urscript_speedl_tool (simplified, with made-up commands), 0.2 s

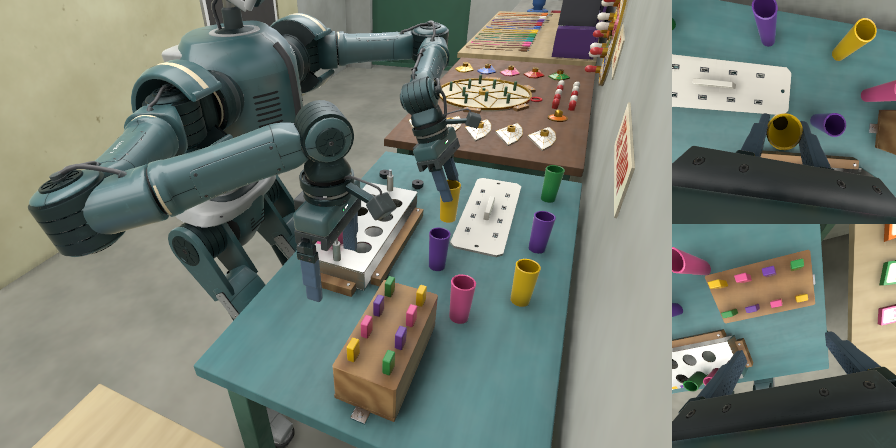R -26 424 511, 0 100 1, -43 1 -90, 110. L 216 495 828, 33 92 -20, -54 1 -84, 40. Base. Camera 627, -3 57 82, 100 5 0

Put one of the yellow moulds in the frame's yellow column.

right: speedl(in_tool([0.000, 0.000, 0.000, 0.00, 0.00, 0.00]), a=5)
right: rq_move(0)
left: speedl(in_tool([-0.197, -0.030, -0.120, 0.07, -0.01, -0.16]), a=5)
left: rq_move(170)
set_base([0.000, 0.000, 0.00])
